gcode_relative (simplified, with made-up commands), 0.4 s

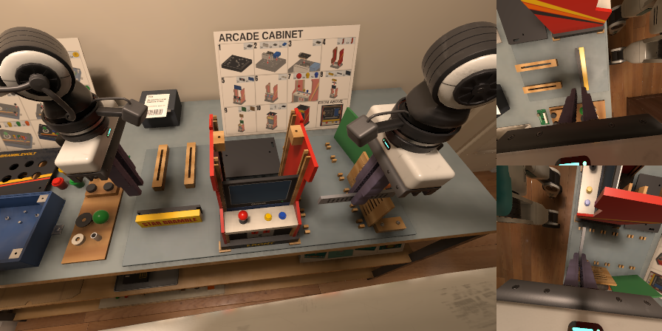R 314 -244 171, 1 0 -100, 100 -3 1, 5. L 407 188 153, 0 0 -100, -100 3 0, 12. Base. Head -8 54. Camera 142 -10 547, 58 -8 -81, -14 -99 0

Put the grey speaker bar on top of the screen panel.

T1 G91 G1 X2.8 Y12.5 Z93.1 A0.0 B0.0 C0.0 S0.4
